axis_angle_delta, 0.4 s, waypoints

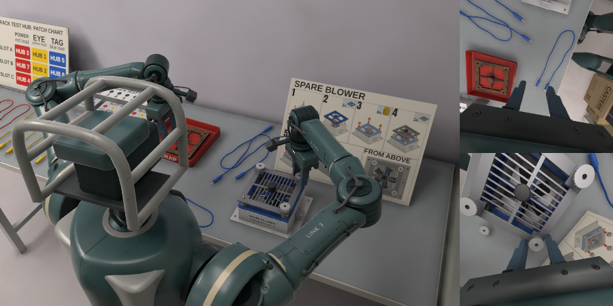R 536 -63 105, 0 1 -100, 53 84 1, 35. L 379 279 223, 1 0 -100, -98 -22 0, 42. Base. Camera -224 -486 968, 56 50 -66, 62 -78 -7

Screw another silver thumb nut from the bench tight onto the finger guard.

right position: 0.0 0.1 0.0; rotation: 0.00 -0.01 1.00 48.2
left position: 0.0 0.0 0.0; rotation: -0.24 -0.77 -0.60 0.1
base: 0.0 0.0 0.0
